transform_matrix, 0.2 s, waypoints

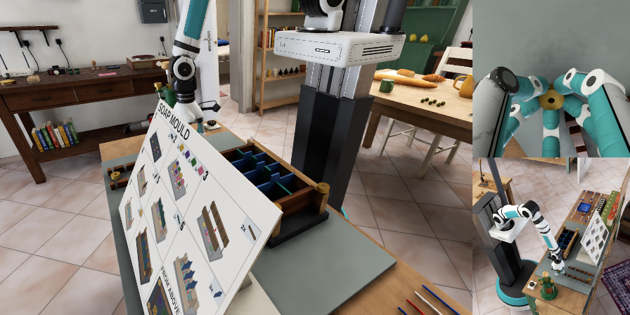R 543 -57 51, 0 0 -100, 95 31 0, 20, tips 0 -18 145, 17 -5 145, 11 15 146, -11 14 146, -17 -6 145. Base. Camera 782 674 441, -43 -74 -52, -86 50 0
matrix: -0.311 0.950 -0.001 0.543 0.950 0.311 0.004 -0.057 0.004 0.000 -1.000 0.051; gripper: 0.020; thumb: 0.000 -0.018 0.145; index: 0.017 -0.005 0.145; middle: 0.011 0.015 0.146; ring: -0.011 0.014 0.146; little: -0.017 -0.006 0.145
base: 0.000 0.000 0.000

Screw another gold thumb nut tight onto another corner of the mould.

matrix: -0.412 0.911 0.000 0.539 0.911 0.412 0.003 -0.052 0.003 0.001 -1.000 0.091; gripper: 0.006; thumb: 0.000 -0.007 0.140; index: 0.002 -0.001 0.137; middle: 0.000 0.001 0.136; ring: -0.001 0.001 0.137; little: -0.002 0.000 0.137
